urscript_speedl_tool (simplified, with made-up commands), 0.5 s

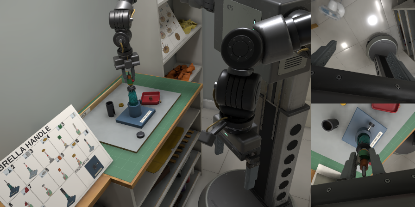R -189 671 1214, 0 100 0, 95 0 30, 27. L 130 521 488, 0 100 0, -38 0 93, 110. Base. Camera 902, -5 56 83, 100 10 0

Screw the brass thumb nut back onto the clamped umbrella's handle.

right: speedl(in_tool([0.000, 0.000, -0.005, 0.00, 0.00, 0.00]), a=5)
right: rq_move(157)
left: speedl(in_tool([0.000, 0.000, 0.000, 0.00, 0.00, 0.00]), a=5)
left: rq_move(0)
set_base([0.000, 0.000, 0.000])
